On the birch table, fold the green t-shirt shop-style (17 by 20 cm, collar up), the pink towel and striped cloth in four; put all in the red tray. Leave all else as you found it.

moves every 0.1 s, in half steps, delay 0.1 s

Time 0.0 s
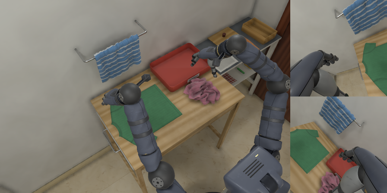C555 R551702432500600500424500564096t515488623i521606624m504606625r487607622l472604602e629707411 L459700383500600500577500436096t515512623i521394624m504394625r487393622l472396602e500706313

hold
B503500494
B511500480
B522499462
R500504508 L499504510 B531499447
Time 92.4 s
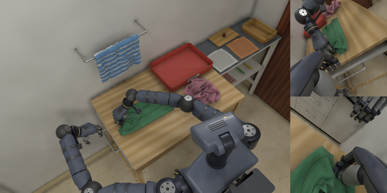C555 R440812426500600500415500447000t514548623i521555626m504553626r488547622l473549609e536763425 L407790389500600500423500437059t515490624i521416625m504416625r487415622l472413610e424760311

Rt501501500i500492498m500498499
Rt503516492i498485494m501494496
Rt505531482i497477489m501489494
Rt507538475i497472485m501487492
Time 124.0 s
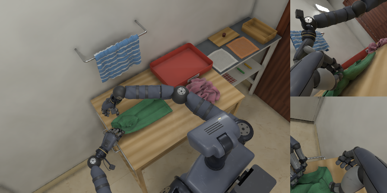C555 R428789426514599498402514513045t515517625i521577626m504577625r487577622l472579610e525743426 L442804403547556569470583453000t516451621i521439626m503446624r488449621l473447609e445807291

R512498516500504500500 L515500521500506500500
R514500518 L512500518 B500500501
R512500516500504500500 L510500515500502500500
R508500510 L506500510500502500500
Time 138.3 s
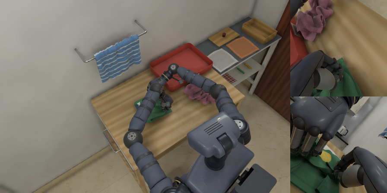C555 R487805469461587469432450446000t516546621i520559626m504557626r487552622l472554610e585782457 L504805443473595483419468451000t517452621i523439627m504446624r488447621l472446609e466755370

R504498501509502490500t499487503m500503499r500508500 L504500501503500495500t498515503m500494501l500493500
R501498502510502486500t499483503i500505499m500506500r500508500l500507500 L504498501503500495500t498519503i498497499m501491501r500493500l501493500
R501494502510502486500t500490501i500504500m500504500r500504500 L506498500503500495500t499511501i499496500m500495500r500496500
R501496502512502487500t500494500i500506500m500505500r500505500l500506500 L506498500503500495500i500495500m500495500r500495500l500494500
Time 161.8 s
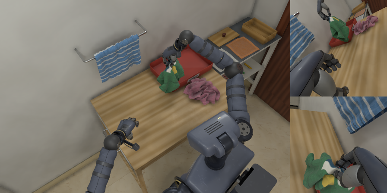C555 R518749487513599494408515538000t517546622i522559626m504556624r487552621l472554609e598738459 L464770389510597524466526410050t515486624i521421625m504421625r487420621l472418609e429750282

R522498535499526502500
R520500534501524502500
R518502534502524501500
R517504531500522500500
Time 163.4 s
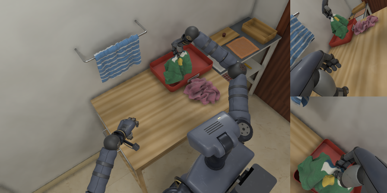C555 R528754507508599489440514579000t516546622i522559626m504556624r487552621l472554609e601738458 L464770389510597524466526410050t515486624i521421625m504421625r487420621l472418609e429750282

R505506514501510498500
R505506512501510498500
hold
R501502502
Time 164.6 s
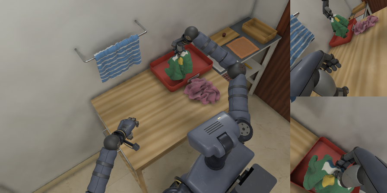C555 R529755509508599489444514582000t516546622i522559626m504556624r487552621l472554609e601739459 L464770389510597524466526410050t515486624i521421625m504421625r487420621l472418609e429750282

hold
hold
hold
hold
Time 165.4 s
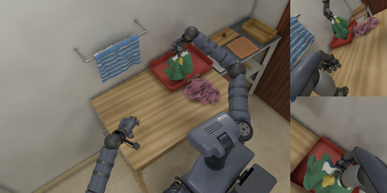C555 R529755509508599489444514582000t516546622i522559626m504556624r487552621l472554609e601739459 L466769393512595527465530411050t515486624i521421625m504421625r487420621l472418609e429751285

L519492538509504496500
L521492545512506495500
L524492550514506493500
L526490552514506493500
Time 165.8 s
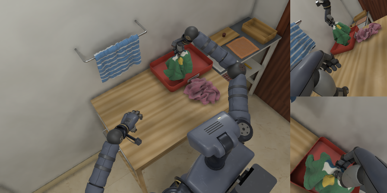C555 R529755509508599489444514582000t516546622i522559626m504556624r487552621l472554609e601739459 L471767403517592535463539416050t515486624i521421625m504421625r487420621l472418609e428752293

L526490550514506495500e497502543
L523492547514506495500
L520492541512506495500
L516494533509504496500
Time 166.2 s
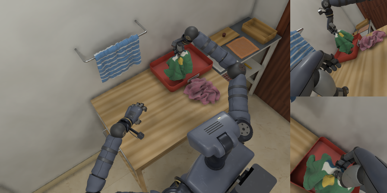C555 R529755509508599489444514582000t516546622i522559626m504556624r487552621l472554609e601739459 L476765413522588541461547421050t515486624i521421625m504421625r487420621l472418609e427753302

L514496526507502498500
L511496520507502498500
L505498512
hold
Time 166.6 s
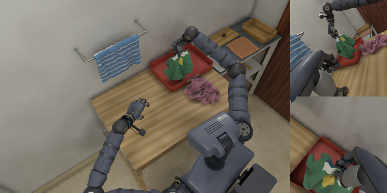C555 R529755509508599489444514582000t516546622i522559626m504556624r487552621l472554609e601739459 L478765417524586544460550423050t515486624i521421625m504421625r487420621l472418609e428755306

hold
hold
hold
hold
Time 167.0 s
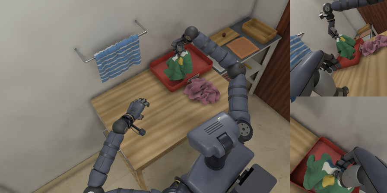C555 R529755509508599489444514582000t516546622i522559626m504556624r487552621l472554609e601739459 L478765417524586544460550423050t515486624i521421625m504421625r487420621l472418609e428755306

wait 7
R501490498 L496500493
R501480498501500502500 L489500487498500499500
R501474498 L482500481498498501500
R501474496503500503500 L480500480498498501500
R501474496 L479500478498498501500
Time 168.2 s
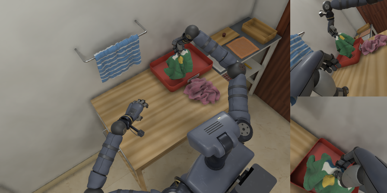C555 R529751509507599489444513582000t516546622i522559626m504556624r487552621l472554609e601737458 L475765414523587544461549422050t515486624i521421625m504421625r487420621l472418609e427755302

R501474496504500501500 L476502475496498501500t500498500m500501500r500501500l500501500
R500472494 L473502470496498501500t500499500i500501500
R500472492503500503500 L469502467496498501500i500501500e503496466
R500474492 L464502464496496501500
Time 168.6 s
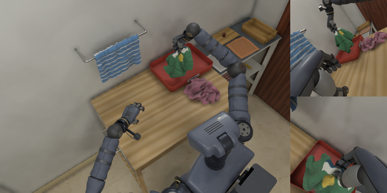C555 R529745508505600492444510582000t516546622i522559626m504556624r487552621l472554609e600735458 L469765407521589541462547420049t515485624i521421625m504422625r487421621l472419609e427755295

R501476490503500503500 L463502461495496503500t500499500
R499482487 L461504459495496503500
R498490483504500501500l500499500 L458504456495496503500r500501500l500501500
R493494473503500503500 L458502456495496503500i500501500
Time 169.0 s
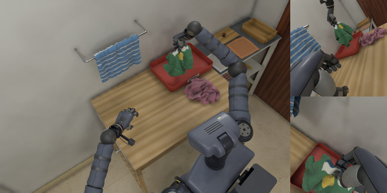C555 R529741506504600494444507583000t516546622i522559626m504556624r487552621l472554609e601734458 L462766400519590539463544418048t515485624i521421625m504422625r487421621l472419609e429756286

R487496462503500503500e513496497 L460502456493496502500i500501500
R478496449 L459502458493496502500
R470496434503500503500 L461502459
R461496419 L463502461496498501500
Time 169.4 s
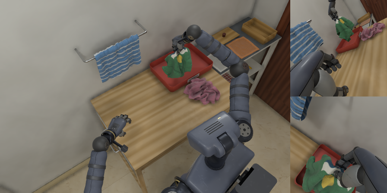C555 R525740497502600496444504583000t516546622i522559626m504556624r487552621l472553609e603734457 L453766391516592536465540415047t515484624i521422625m504422625r487422621l472420609e430756277

R458498408504500501500 L465502466495496503500r500501500e508494471
R452498400 L471502470495496503500t500495500i500502500m500502500e509490475
R450498398501500502500 L474502473496498501500t500499500i500499500m500501500
R450498398 L477502477496498501500i500501500
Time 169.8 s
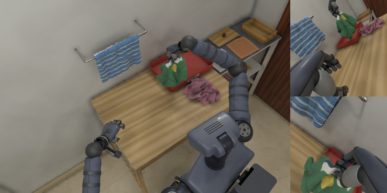C555 R514740475501600500444501583000t516546622i522559626m504556624r487552621l472553609e598731457 L445767383514593534466536413044t515482624i521423625m504423625r487422622l472420609e432755272

R453498403e460476494 L480502480
R459500411500500500500 L484500483498498501500
R464502416 L486500484
R467508421
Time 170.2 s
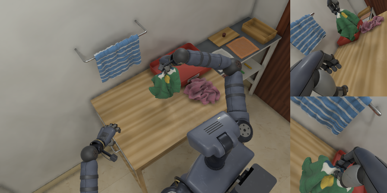C555 R506740458500600500444500583000t516546622i522559626m504556624r487552621l472553609e589727456 L441767379513594532467535412045t515483624i521423625m504423625r487422622l472420609e433755269

R468512425e459484491
R469516430e469470486 L500500500
R473520431e472468482
R476522436e467480485
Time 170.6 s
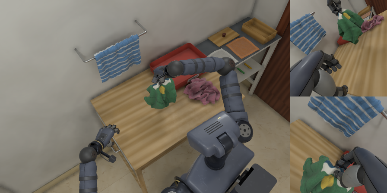C555 R498744440500600500444500583000t516546622i522559626m504556624r487552621l472553609e581721453 L441767379513594532467535412045t515483624i521423625m504423625r487422622l472420609e433756269

R476524440e461492490
R477524446e461494490
R478524449e469484486
R482524452e476474481
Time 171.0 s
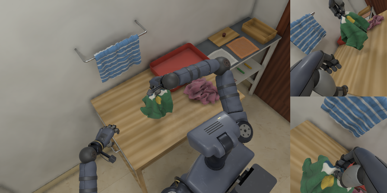C555 R493749428500600500444500583000t516546622i522559626m504556624r487552621l472553609e573719450 L441767379513594532467535412045t515483624i521423625m504423625r487422622l472420609e433756269

R485520455e477480484
R486520459e474490487
R486520465
R487518470
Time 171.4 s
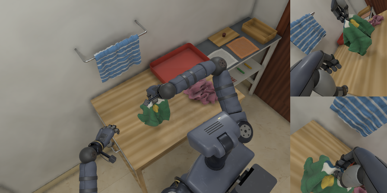C555 R490753420500600500444500583000t516546622i522559626m504556624r487552621l472553609e568716447 L441767379513594532467535412045t515483624i521423625m504423625r487422622l472420609e433755269

R487516470
R489516470
R491514473
R494508484
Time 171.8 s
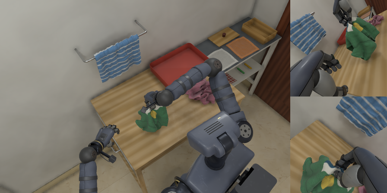C555 R487757414500600500444500583000t516546622i522559626m504556624r487552621l472553609e562716445 L441767379513594532467535412045t515483624i521423625m504423625r487422622l472420609e433755269

hold
hold
R502500501
hold
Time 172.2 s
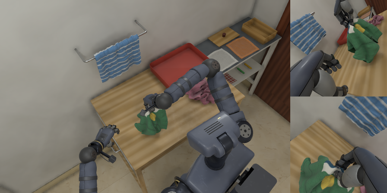C555 R487757413500600500444500583000t516546622i522559626m504556624r487552621l472553609e562716445 L441767379513594532467535412045t515483624i521423625m504423625r487422622l472420609e433755269

hold
hold
hold
hold
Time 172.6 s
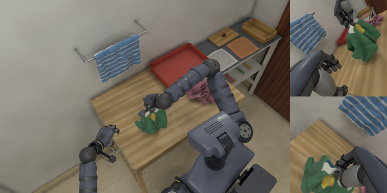C555 R487757413500600500444500583000t516546622i522559626m504556624r487552621l472553609e562716445 L441767379513594532467535412045t515483624i521423625m504423625r487422622l472420609e433755269

hold
hold
hold
hold
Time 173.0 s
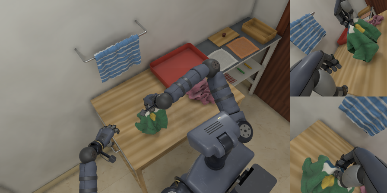C555 R487757413500600500444500583000t516546622i522559626m504556624r487552621l472553609e562716445 L441767379513594532467535412045t515483624i521423625m504423625r487422622l472420609e433755269

hold
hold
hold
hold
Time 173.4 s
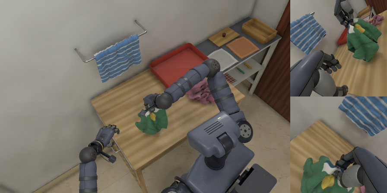C555 R487757413500600500444500583000t516546622i522559626m504556624r487552621l472553609e562716445 L441767379513594532467535412045t515483624i521423625m504423625r487422622l472420609e433755269

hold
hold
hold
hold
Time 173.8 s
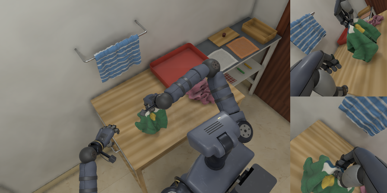C555 R487757413500600500444500583000t516546622i522559626m504556624r487552621l472553609e562716445 L441767379513594532467535412045t515483624i521423625m504423625r487422622l472420609e433755269

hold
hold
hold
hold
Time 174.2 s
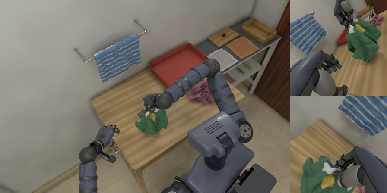C555 R487757413500600500444500583000t516546622i522559626m504556624r487552621l472553609e562716445 L441767379513594532467535412045t515483624i521423625m504423625r487422622l472420609e433755269

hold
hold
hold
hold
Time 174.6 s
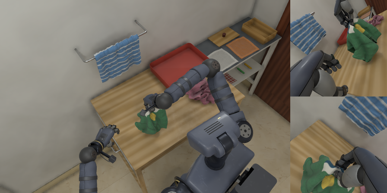C555 R487757413500600500444500583000t516546622i522559626m504556624r487552621l472553609e562716445 L441767379513594532467535412045t515483624i521423625m504423625r487422622l472420609e433755269

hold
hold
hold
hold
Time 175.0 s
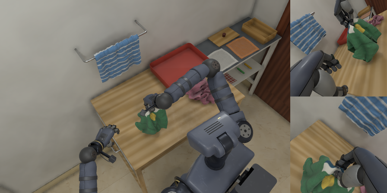C555 R487757413500600500444500583000t516546622i522559626m504556624r487552621l472553609e562716445 L441767379513594532467535412045t515483624i521423625m504423625r487422622l472420609e433755269

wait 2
R500498500500498500500 L501502502499498496500
R498498501500494500500 L502504507496496491500
R497500503500492500500 L502506509497494489500
R497500505500490500500 L501506511497494487500
R498498506500490500500 L501506511495494486500
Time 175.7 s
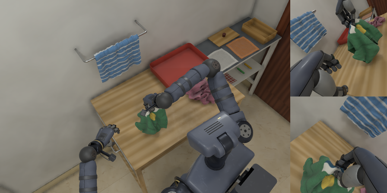C555 R486757413500600500440500580000t516546622i522559626m504556624r487552621l472553609e563717446 L441768380518593531472535411045t515483624i521423625m504423625r487422622l472420609e433756270

R497498505500488500500 L503506511496494484500
R497500505500486500500 L503508511494494482500
R496500507500486500500 L503510513495492480500
R496498509499484502500 L504510516493490478500
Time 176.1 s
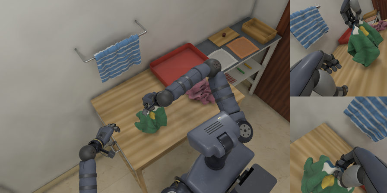C555 R486757414500600500433500574000t516546622i522559626m504556624r487552621l472553609e565719448 L442770382528592528481534408045t515483624i521423625m504423625r487422622l472420609e432757272

R494498509499482502500 L504512518492490475500
R496498509500480500500 L506512518493488473500
R494498509500480500500 L506514518493488471500
R494498509500478500500 L505514520491488471500
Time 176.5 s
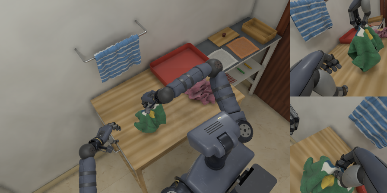C555 R484757417500600500424500565000t516546622i522559626m504556624r487552621l472553609e567722450 L444772386543587526495531405045t515483624i521423625m504423625r487422622l472420609e431758275

R493498511500478500500 L505516520491488471500
R493500511500478500500 L505516520492486469500e496504514
R494500509500478500500 L505516520492486469500e496504514
R494498509500478500500 L505514520491488471500e497508512
